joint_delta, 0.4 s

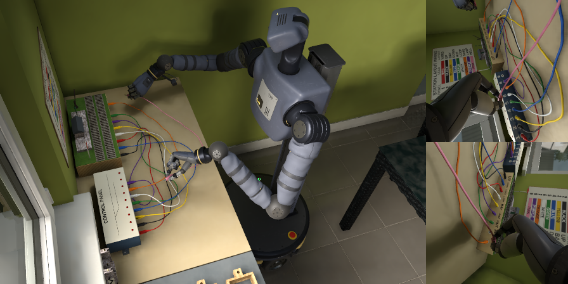R joints -3 46 12 107 53 -51 -71, 549 -456 99, 62 -46 -64, 57 82 -5, 0, tips 13 36 124, 17 57 126, 7 45 63, -10 43 56, -22 42 51. L joints 20 18 -41 123 0 -68 -37, 532 56 117, 77 30 -57, -36 93 1, 0, tips 14 -36 125, 16 -57 126, 7 -45 63, -11 -43 56, -22 -41 51. Torso joints 683. Base. Camera 798 962 1413, -29 -59 -76, -92 38 5

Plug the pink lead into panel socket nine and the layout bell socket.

R558531450351805536167501t504513496i501486495m500500500r500500500l501499501 L608490453325674652391500t502481493i503518493m500500500r500500500l500500500 B500500500
